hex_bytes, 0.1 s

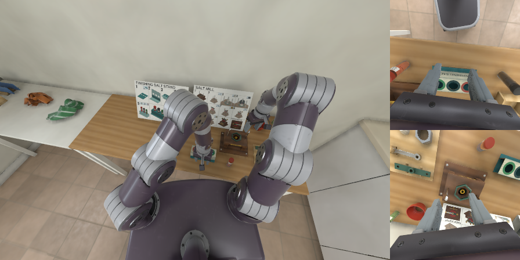R 323 612 434, -1 100 0, -97 -1 -25, 56. L 41 720 284, 1 100 0, -96 1 28, 56. Base. Camera 857, 0 82 57, 100 0 0

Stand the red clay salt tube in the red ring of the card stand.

7FF80A7FD80080080066E8038087FF80080080068A8027DE7FF
